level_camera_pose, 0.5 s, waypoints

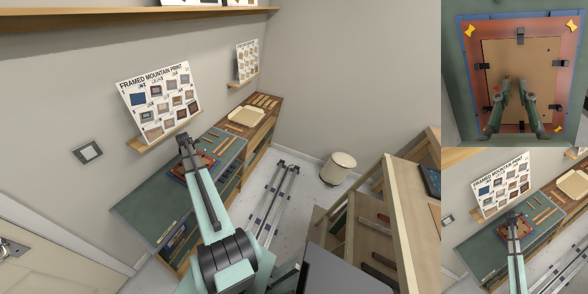R -189 782 722, 11 98 16, 83 0 -55, 18. Base. Head -56 42. Camera 840, 0 67 74, 100 0 0
R453695431511598516583500445018 B500500500 E500500

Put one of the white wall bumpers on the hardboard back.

R459690441509598517588500452023
